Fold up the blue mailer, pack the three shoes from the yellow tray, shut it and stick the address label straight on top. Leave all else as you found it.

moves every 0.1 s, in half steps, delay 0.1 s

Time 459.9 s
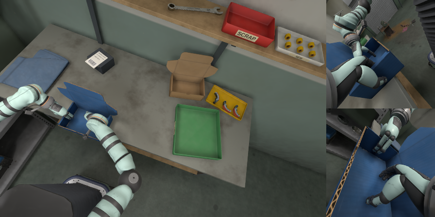C564 R434723325500600501433499575062t514502604i518577605m502578605e493676249 L402719329504600499405504532003t513466603i515451605m504450604e325686294

Rm502500502 L502514502t500499500i501501500m500501500
Rt493501500 L502510502500500504500t500501500i500499500m500499500
Rm502499502 L500508502t500501500i500498501m500498501
L502502502t500501499i500497500m500497500
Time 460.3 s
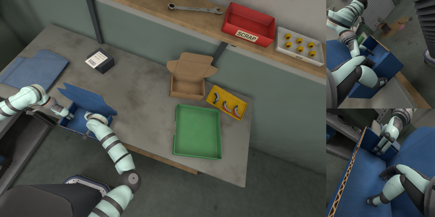C564 R434723325500600501434499575062t512502605i518577605m503577605e493676249 L403720329500600500405500532007t512469603i516449605m504449604e326686294

L502496500t500502500i500497500m500497500
L502494498t500508501i500494500m500493501
Rm501501501 Lt500509501i501495500m500495501
Rt498502500 Lm500497501
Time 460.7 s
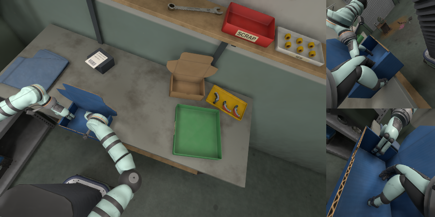C564 R434723325500600501433499575062t509502604i518577605m504576605e493676249 L403719329500600500405500532016t512473604i516444605m504444605e325685295

Rt500502500 Li502499500
hold
Rt501502500
Rt502502500
hold
Rt503501501
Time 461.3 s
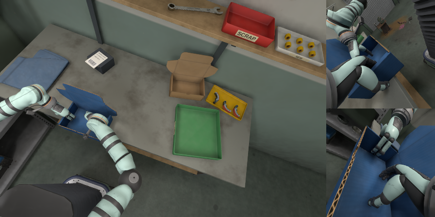C564 R434723325500600501433499574062t510502604i518577605m504577605e493676249 L403719329500600500405500532023t512479604i518443605m504442605e325685295

hold
Rt504501501m500500502
hold
Rt505501501 L500494500
L500464500
Rt506501500m499500501 L500430502
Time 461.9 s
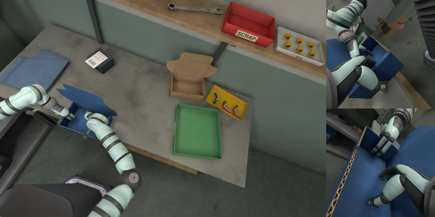C564 R434723325500600501433499574062t510502605i518577605m504577605e493676249 L403718329500600500405500532023t512479604i518443605m504442605e325684295

Rt505499500i500499500 L492428505500500498500
Rt503503500i500497500m499498500 L486444507498500496500
Rt503508500i500494500m499497500 L485468509498500496500
Rt503507500i500496500 L487490509498500496500
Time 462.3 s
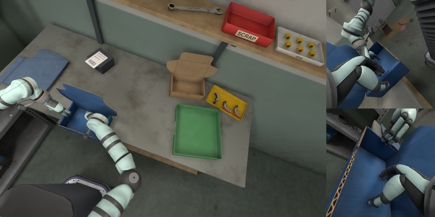C564 R434723325500600501433499574061t510502604i518575605m504577605e493676249 L400704330502600500405502532023t512479604i518443605m504442605e322678298

Rt503506501i500498501m500498501 L492504507
Rt503505501 L498514502
Rt503504501i500499501m500499501 L502518500
Rt503503500 L502518500
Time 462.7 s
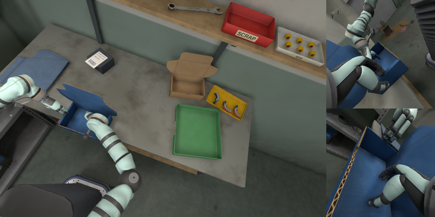C564 R434723325500600501433499574061t510502604i518575606m504577605e493676249 L399706331504600499405504532023t512479604i518443605m504443605e322679297

Rt503502500 L500526500
Rt503503500m500498500 L498532502m499498501
Rt503502501i500499500 L496532502i500497502
Rt503501501 Li500496502
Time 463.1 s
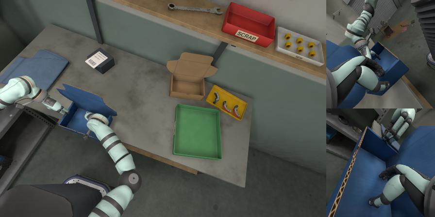C564 R434723325500600501433499574061t509504604i517577606m503578605e493676249 L400706330506600499405506532021t512479604i517445604m504445604e322680297

Li500495502m499496502
Li501494503m499495503
L496526502
L496490500i501493503m500495503
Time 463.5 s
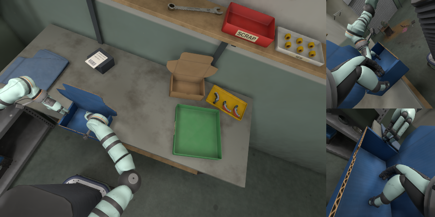C564 R434723325500600501433499574061t509503604i517576606m503578605e493676249 L400706330506600499405506532022t512479604i517445605m503444605e322680297

L496448496500498504500m500495502
L504422498502490498500i500498500m500498500
L508428499502480494500i500503499m500502499e490478507
L510442503501472492500
